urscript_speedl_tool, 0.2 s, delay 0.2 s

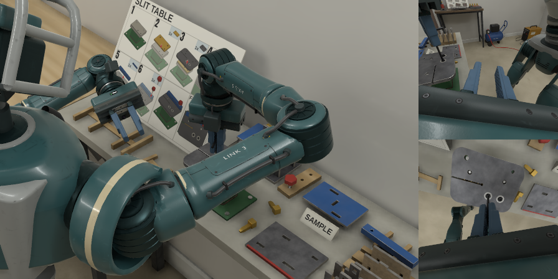R 18 906 1112, 0 100 0, 95 0 -31, 4. L -171 905 1164, 42 23 -88, -90 23 -37, 26. Base. Camera 1070, 0 62 78, 100 0 0

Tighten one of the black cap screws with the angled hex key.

speedl(in_tool([0.001, 0.000, -0.020, 0.00, 0.00, 0.00]), a=5) # right
rq_move(255) # right
speedl(in_tool([0.000, 0.000, 0.000, 0.00, 0.00, 0.00]), a=5) # left
rq_move(194) # left
set_base([0.000, 0.000, 0.00])
